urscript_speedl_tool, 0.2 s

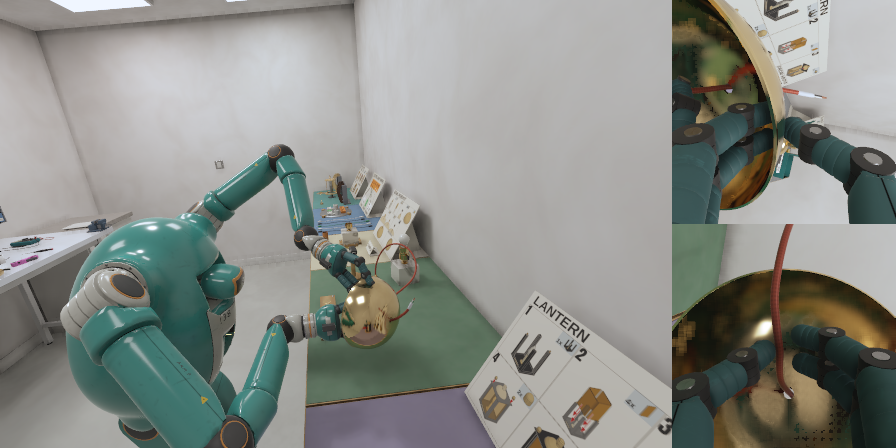R 51 466 664, 99 1 12, -4 -94 34, 11, tips 0 -15 145, 12 13 146, -12 13 146. L 44 361 647, 67 31 -68, 21 -95 -22, 0, tips 0 7 143, 12 -10 146, -12 -11 147. Base. Camera 643, -3 30 95, 100 10 0

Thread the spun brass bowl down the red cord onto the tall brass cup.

speedl(in_tool([0.000, 0.000, 0.000, 0.00, 0.00, 0.00]), a=5) # right
rq_move(230) # right
set_thumb([0.000, 0.005, 0.002]) # right
set_index([0.000, 0.000, 0.000]) # right
set_middle([0.000, -0.009, 0.001]) # right
speedl(in_tool([0.000, 0.000, 0.000, 0.00, 0.00, 0.00]), a=5) # left
rq_move(255) # left
set_thumb([0.000, 0.000, 0.000]) # left
set_index([0.000, 0.000, 0.000]) # left
set_middle([0.000, 0.000, 0.000]) # left
set_base([0.000, 0.000, 0.00])
